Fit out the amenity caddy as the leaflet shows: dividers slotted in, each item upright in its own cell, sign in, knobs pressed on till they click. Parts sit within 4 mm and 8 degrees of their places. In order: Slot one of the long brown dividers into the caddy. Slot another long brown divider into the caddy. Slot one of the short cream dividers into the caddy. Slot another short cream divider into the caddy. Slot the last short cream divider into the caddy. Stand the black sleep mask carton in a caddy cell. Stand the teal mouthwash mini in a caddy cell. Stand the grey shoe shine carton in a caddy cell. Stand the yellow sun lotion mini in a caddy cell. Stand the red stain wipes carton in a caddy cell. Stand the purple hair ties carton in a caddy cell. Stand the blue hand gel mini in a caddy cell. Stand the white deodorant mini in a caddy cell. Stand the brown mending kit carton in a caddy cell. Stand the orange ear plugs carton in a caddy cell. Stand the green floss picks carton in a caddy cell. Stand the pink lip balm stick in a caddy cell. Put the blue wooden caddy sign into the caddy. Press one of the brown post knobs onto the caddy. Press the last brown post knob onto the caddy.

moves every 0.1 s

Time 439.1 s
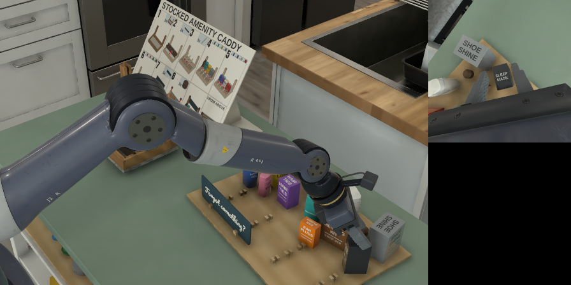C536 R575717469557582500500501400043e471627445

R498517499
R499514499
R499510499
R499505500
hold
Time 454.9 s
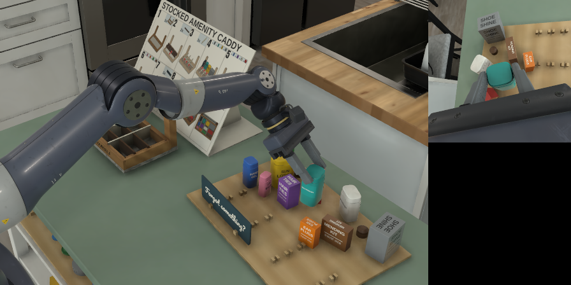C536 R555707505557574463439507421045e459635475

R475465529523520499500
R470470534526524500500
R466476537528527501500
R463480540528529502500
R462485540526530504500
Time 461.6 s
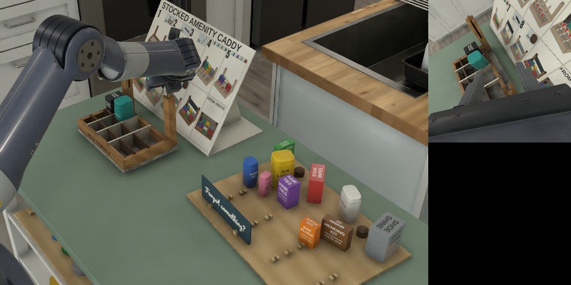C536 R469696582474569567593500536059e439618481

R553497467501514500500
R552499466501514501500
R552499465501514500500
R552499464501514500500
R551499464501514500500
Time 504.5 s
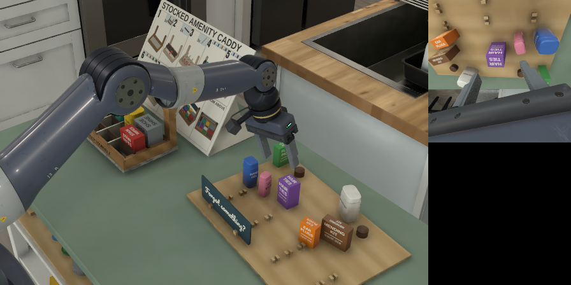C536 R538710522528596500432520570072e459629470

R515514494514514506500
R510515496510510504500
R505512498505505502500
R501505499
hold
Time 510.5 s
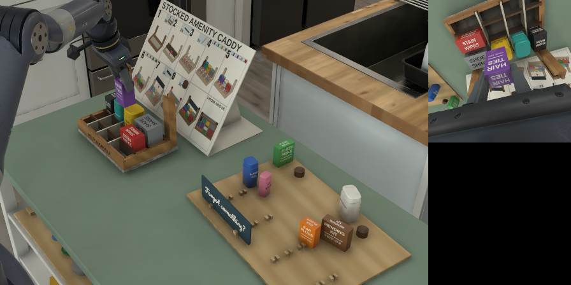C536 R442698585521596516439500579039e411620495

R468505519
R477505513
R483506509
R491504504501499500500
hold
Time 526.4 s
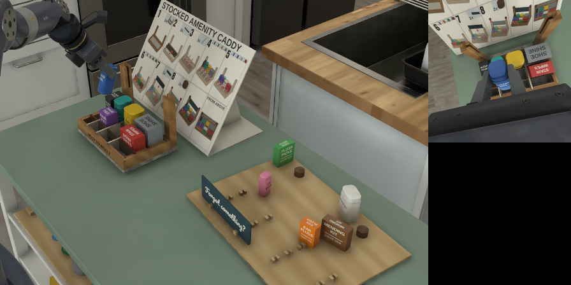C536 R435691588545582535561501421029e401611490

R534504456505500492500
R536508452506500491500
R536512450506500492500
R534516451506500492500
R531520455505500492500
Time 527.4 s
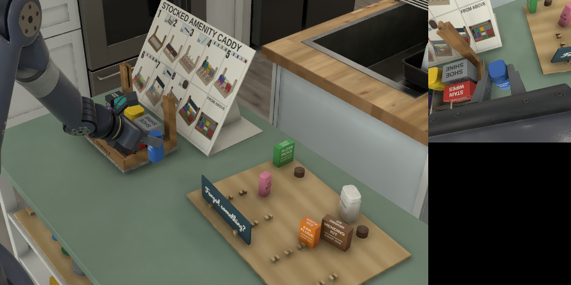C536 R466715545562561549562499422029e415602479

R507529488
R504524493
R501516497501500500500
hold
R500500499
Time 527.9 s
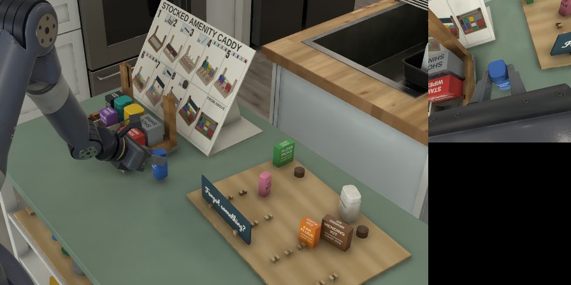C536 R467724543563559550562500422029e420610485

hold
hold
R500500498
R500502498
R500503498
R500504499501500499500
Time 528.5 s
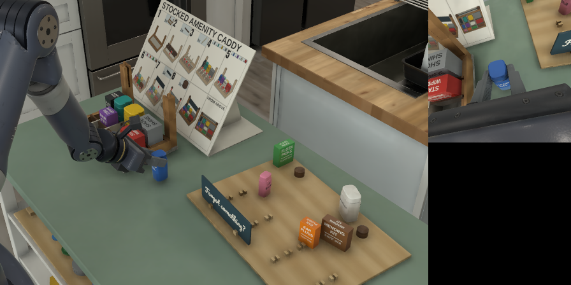C536 R467725543563559550562500422029e420611485

R500504499
R500504499
R500504499
R500504498
R500504498
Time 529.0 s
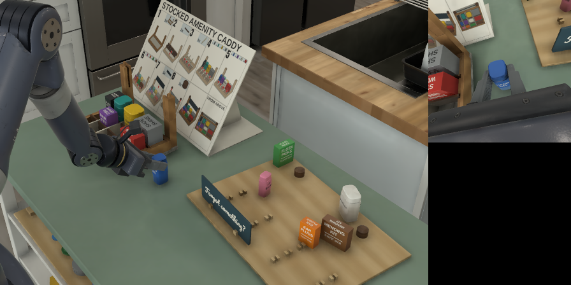C536 R467728543563558551562500422029e420613487

R500504499
R500499499
hold
hold
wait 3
R500499499500500500526
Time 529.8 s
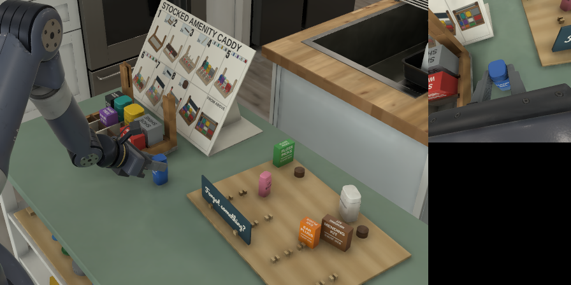C536 R467728543563558551562500422029e421613487

hold
hold
hold
hold
hold
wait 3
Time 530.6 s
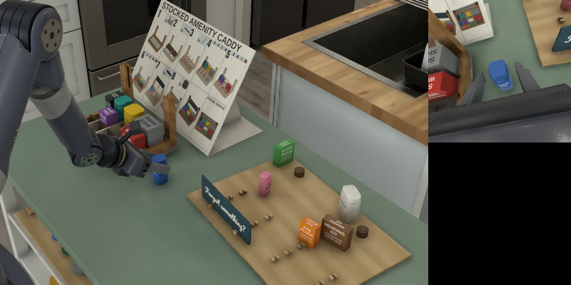C536 R467728543563558551562500422055e421613487

R500491499499500501500
R500480499499500502500
R502473499496500505500
R503473499493500508500
R502480500493500509500
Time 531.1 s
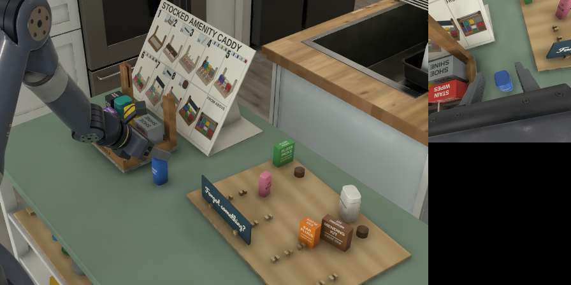C536 R468717543558567546562500422055e419604479

R501491500493500509500
R501496500493500508500
R501497500493500508500
R500499499493500509500
R499501498493500510500
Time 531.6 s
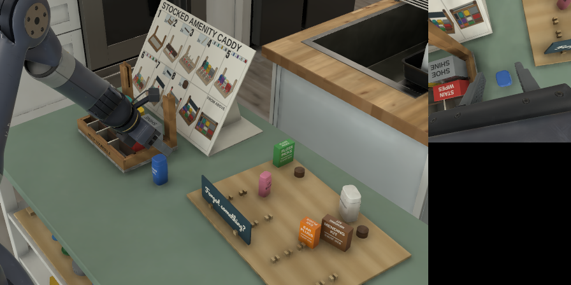C536 R469716544548580537562500422055e420601475

R498501497492500510500
R497502497492500509500
R497503497493500509500
R497502498495500508500
hold
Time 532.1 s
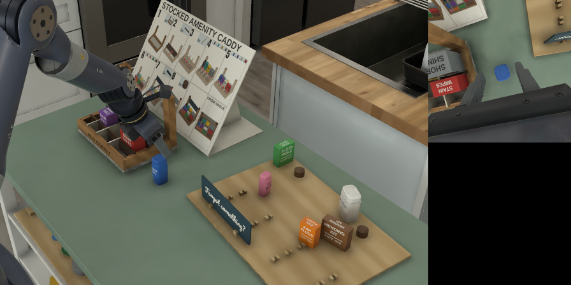C536 R468717543533590526562500421055e422602475

hold
hold
R500508499500499500486
R500517499
R500519499
R500515499
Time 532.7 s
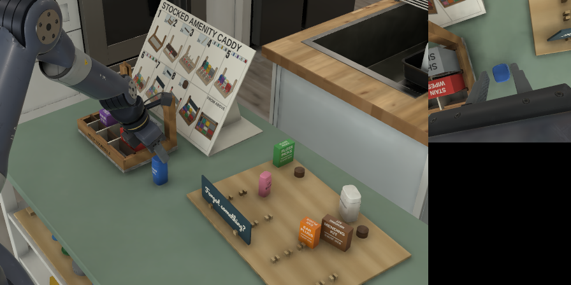C536 R467723543532591526563500422041e424605478

R500508498
hold
hold
hold
R500499499500500500497
hold
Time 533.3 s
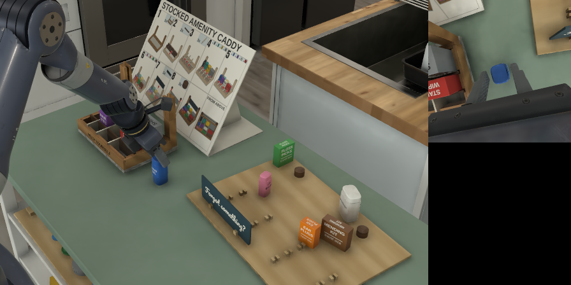C536 R468725543532591526563500422038e424606479

hold
R500499499500500500497
hold
R499500499500500500497
hold
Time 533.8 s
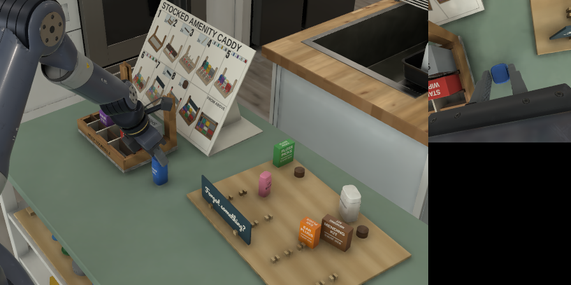C536 R467725543532591526563500422032e424606479

R500499499500500500497
hold
R500499499501500500497
hold
R500499498500500500497
hold
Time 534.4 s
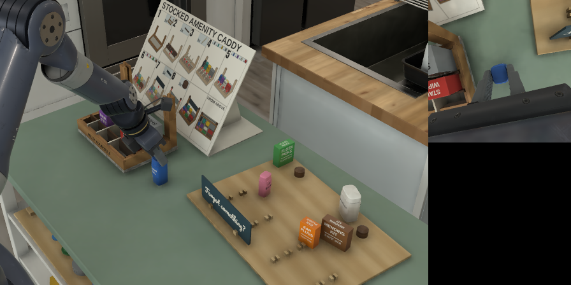C536 R467725543532591526563500422028e424606479

R500499499
R500493499
R499482500
R497469503
R493459508
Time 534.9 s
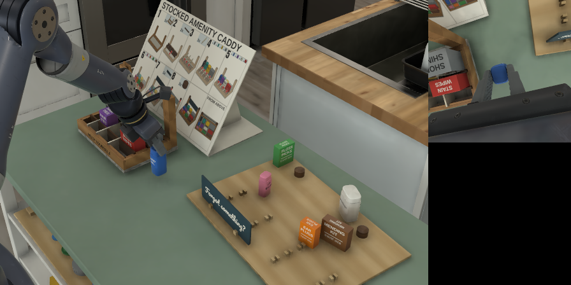C536 R467718544532591526563500422028e422603476

R487455516
R480458523
R475463532
R470470538
R467481542
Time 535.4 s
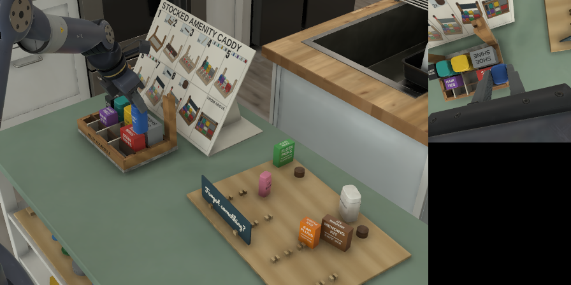C536 R454696561532591526563500422028e413599475

R463489546
R462495548
R462498549
R464499546
R468499540
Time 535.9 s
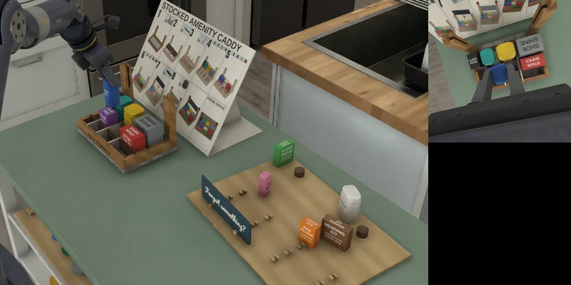C536 R433695587532591525563500422028e405612490

R472499535
R477500529
R482503522
R489509514
R494509507
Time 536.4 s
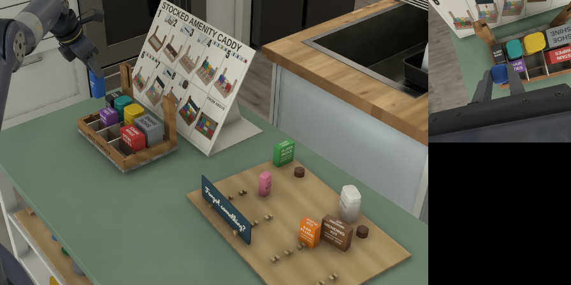C536 R423698600532591526563500422028e400627501

R498504502
hold
hold
hold
R500508498
R500519498
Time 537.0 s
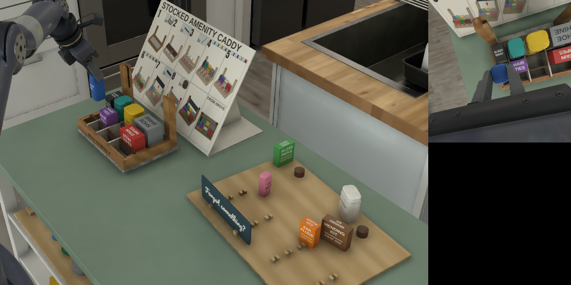C536 R423701600532591526563500422028e399629502

R500529498
R500532499
R500531499
R500525499500499500500
R500518498
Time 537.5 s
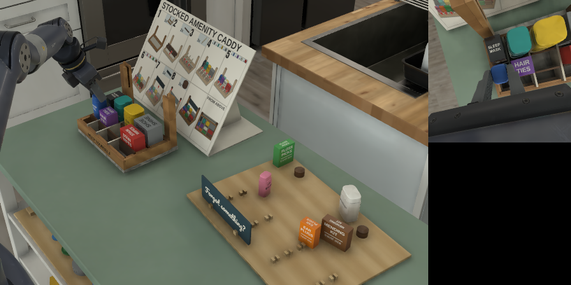C536 R423717600532591526563500423028e399635505

R500513498
R500506498
hold
hold
hold
hold
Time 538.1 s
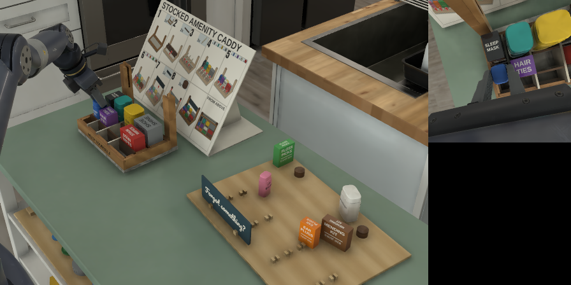C536 R423720600532591526563500423028e400636505

R500499499500500500506
hold
hold
hold
hold
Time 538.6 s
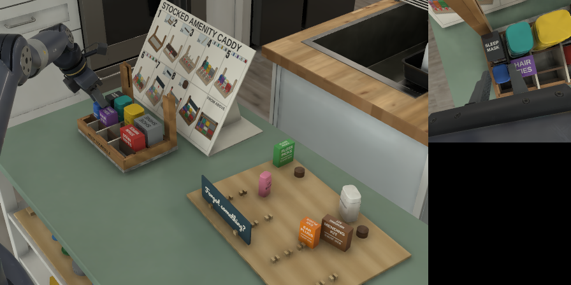C536 R423720600532591526563500423034e400637505

hold
R500492498
R501481498
R505471496
R512468492501501499500
R522466487501502498500
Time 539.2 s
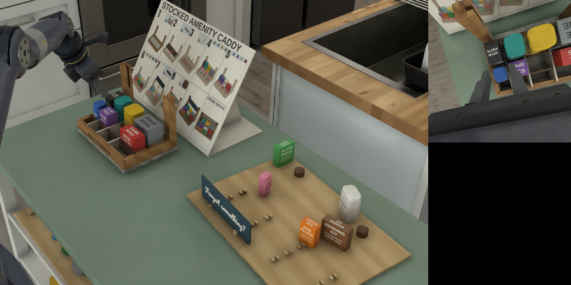C536 R426710599533591526563500422034e401630502

R533466482502503498500
R543469477502504498500
R549476474502504497500
R553482472502505496500
R554488470502505496500
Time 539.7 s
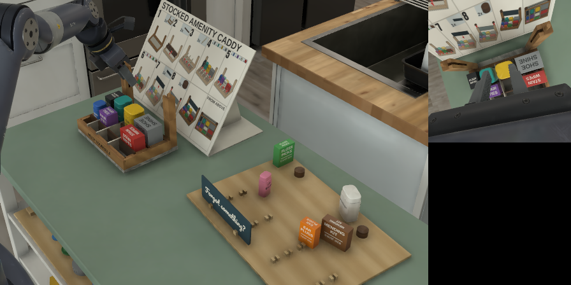C536 R449695587539588527557500418034e410616492

R555492469503505496500
R556496469503505496500
R555498469502505496500
R554498470502505496500
R555498469502505496500
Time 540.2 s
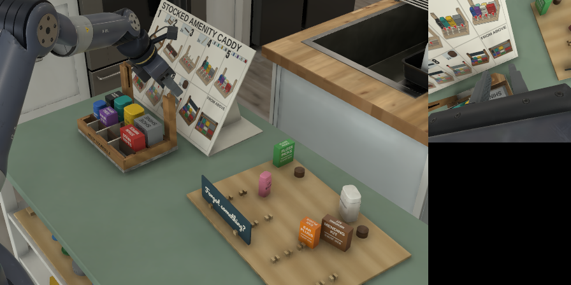C536 R476694573547584527550500413034e421609484

R553498469502504496500
R554498467502505496500
R555499467502505496500
R555499467502505495500
R554499467502505495500
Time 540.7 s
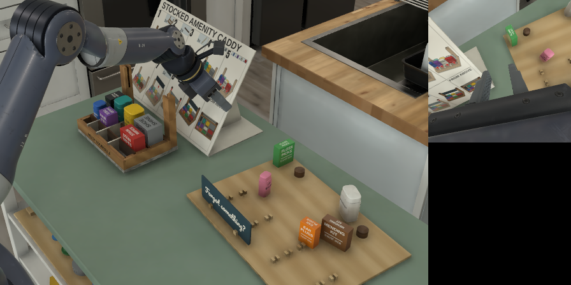C536 R509693554556579525541500409034e433609477

R553498467502505496500
R553498467502505496500
R554498466502505495500
R551499467501504496500
R552499467501504496500
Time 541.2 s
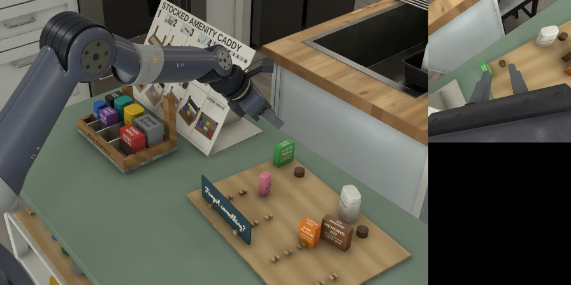C536 R538693537564574523533500406034e446613470

R553502465501505495500
R551507466501505495500
R551512466501505496500
R547517469502504496500
R542522471502504496500
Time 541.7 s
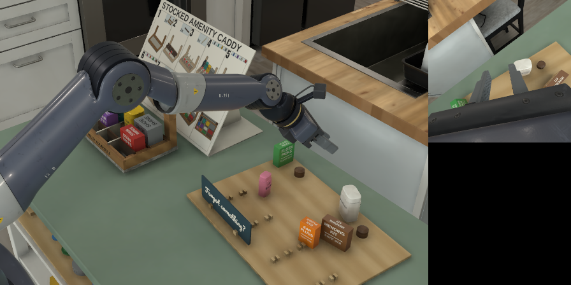C536 R567699519571568518525500403034e461625465

R535526476501503496500
R526528482500502497500
R516527488500502498500
R508523493
R503515497
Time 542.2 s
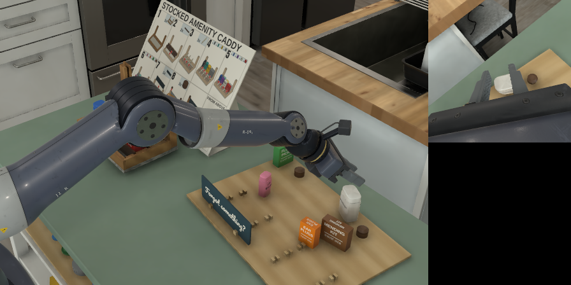C536 R579712511574565516521500402034e469639463

hold
hold
hold
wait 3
R498499500
hold
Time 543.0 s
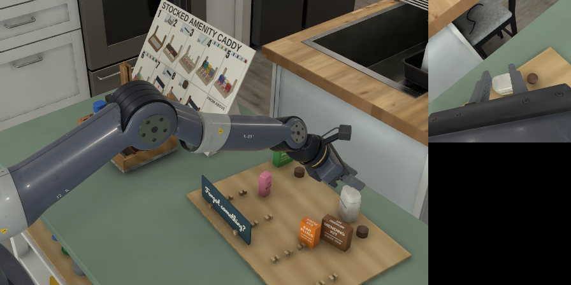C536 R580715510574565516521500402034e470640463

R499499500
hold
hold
R499499499500500500529
hold
hold
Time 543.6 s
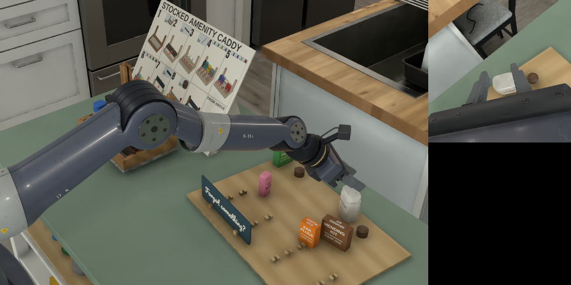C536 R580715511574565516521500402041e469640463

hold
hold
hold
R499501499
R499509499
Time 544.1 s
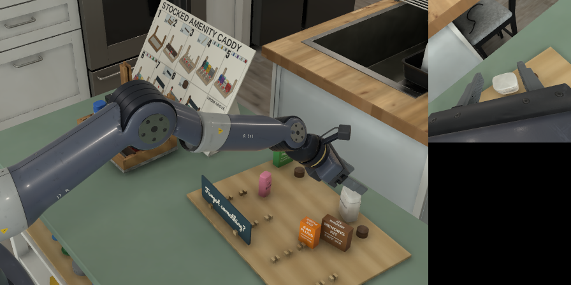C536 R580715511574565516521500402063e469640463

R498517498
R498518498
R499515499
R499509500
hold
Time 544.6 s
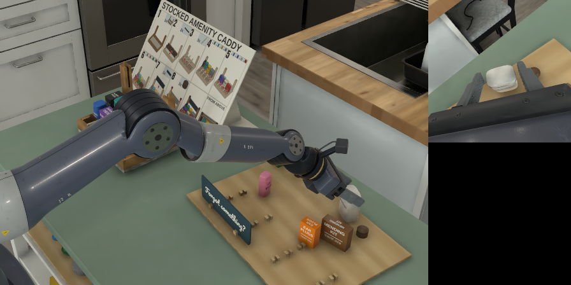C536 R579724510574565516521500402063e471645464

hold
hold
R500499499500500499497
hold
R499499499500500500497
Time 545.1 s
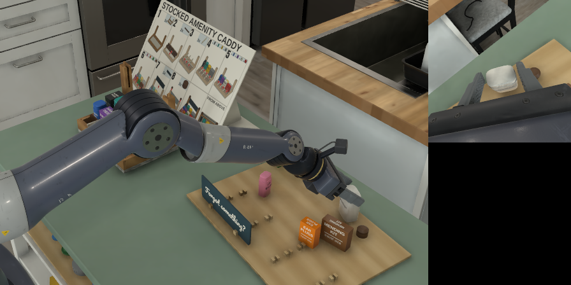C536 R579724510575564516521499402058e471645464

R499499499500500500497
R499499499501500500497
R499499499501500500497
R499499499500500500497
R499499500500500500497
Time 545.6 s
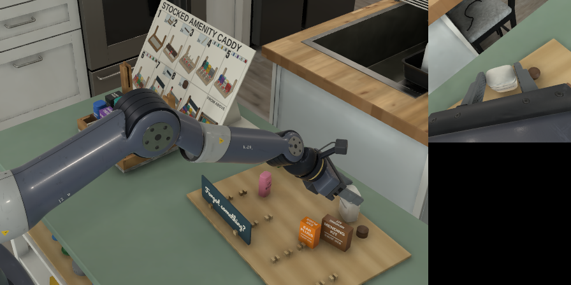C536 R579723510575565516521500402051e471644464

R499499500500500500497
R500499500500500500497
hold
R499500499500500500497
hold
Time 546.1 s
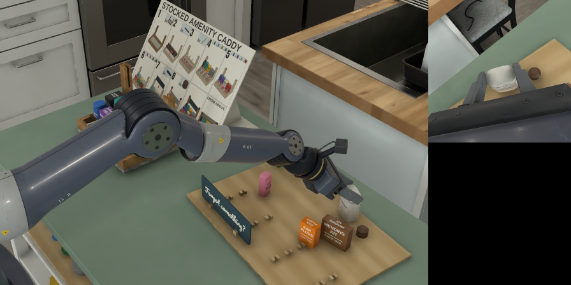C536 R579723510575564516521500402048e471645464

hold
R499498499
R499489499
R498477500
R495463502500499500500
R490456505
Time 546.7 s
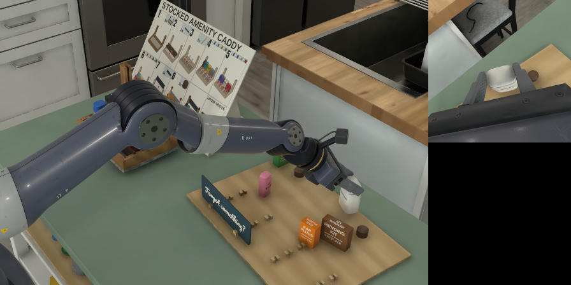C536 R578715511574565516521500402048e469638463

R484453508500499500500
R479458510499498500500
R474465513500497500500
R470477515500497500500
R464487518500497500500
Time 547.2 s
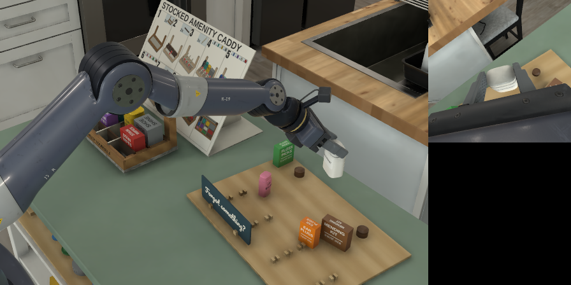C536 R566695517574565519525499403048e459621463

R457494523500496500500
R451498525500495500500
R448499526500495501500
R446499527500495501500
R445500528500495500500
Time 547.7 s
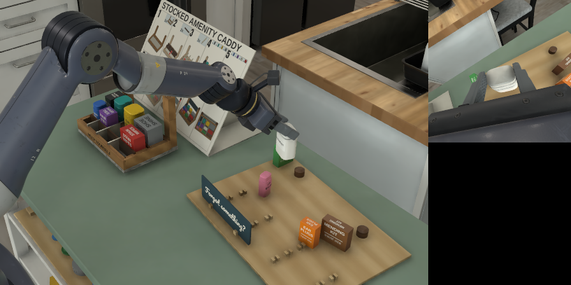C536 R540693531572565525534499406048e445610467

R447500527500495500500
R446500528500495500500
R446500527500495500500
R445500527500494500500
R446499526500495500500
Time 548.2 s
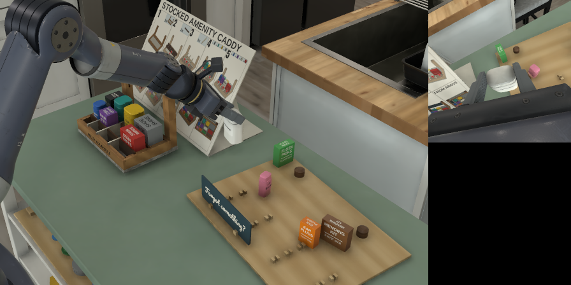C536 R513694545569565531542499409048e431604472

R445500526501495501500
R446501526501495501500
R445500526500494500500
R446501526500495500500
R446500526500495500500
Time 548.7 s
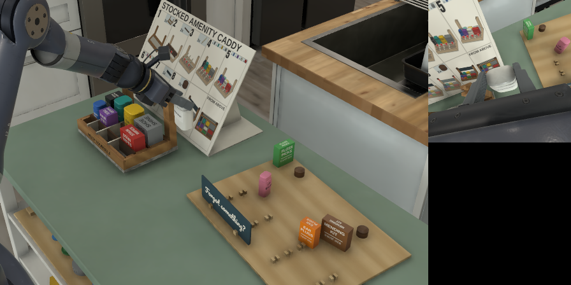C536 R483694560566565538551499414048e418602478

R446501526500495500500
R446501526500495500500
R448502524500495500500
R452501522500495501500
R459501519501496501500
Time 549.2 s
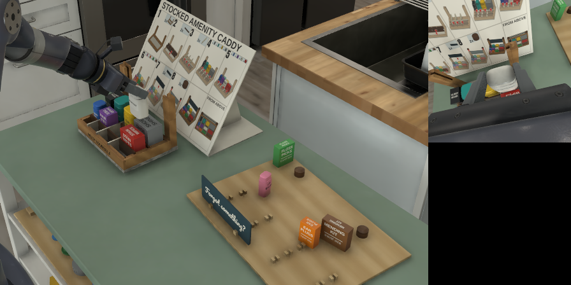C536 R452695576562565544559499419048e405604484

R466502516501496500500
R473503512500497500500
R481502508500498500500
R490501504
R496500500
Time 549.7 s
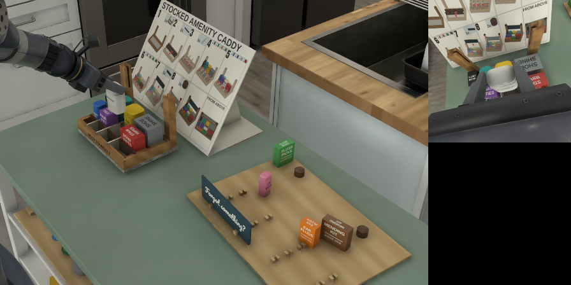C536 R439697582560565547562500422048e399607487

hold
hold
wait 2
R501499498
R502499498
hold
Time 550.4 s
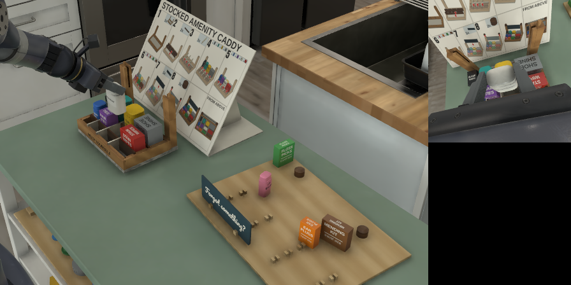C536 R439697582560565547563500422048e399607487

hold
hold
R500509499
R500520499
R500530499
R500533498
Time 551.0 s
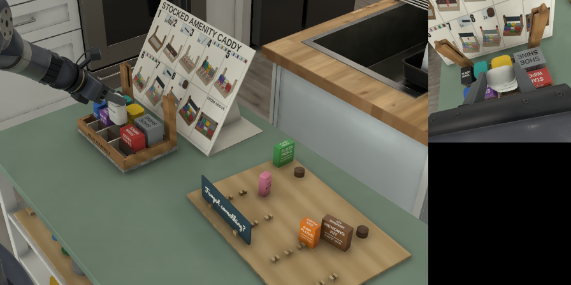C536 R439707582560565547562500422048e400611490

R500531498
R499526499
R500519499
R500513499
R500506498
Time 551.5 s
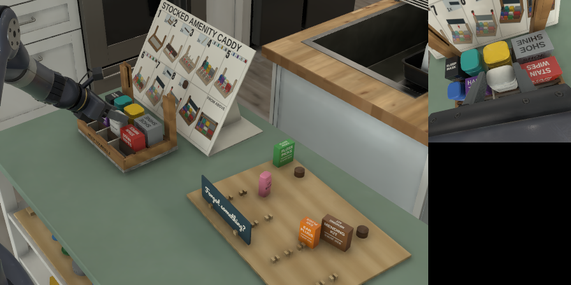C536 R439719582560565547562500422048e400618496

hold
hold
R500499499
R500499499500500500508
hold
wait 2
